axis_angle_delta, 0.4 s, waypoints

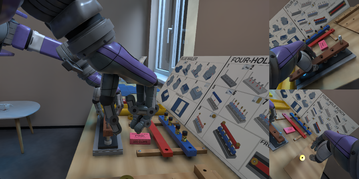R 488 -252 133, 0 0 -100, 96 28 0, 20, tips 15 29 124, 24 64 125, 7 64 125, -10 40 66. L 460 -2 63, 0 0 -100, -100 2 0, 18, tips 15 -31 123, 23 -64 125, 6 -64 125, -10 -42 56. Base. Camera 448 -521 247, 18 97 -19, 98 -18 4

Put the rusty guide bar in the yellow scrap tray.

right position: 0.0 0.0 0.0; gripper: 2.0; thumb: 0.0 0.0 0.0; index: 0.0 0.0 0.0; ring: 0.0 0.0 0.0
left position: 0.0 0.0 1.2; gripper: 0.3; thumb: 0.3 -2.4 -0.9; index: -0.1 1.2 -0.4; middle: 0.0 1.3 -0.5; ring: 0.0 0.0 0.0
base: 0.0 0.0 0.0
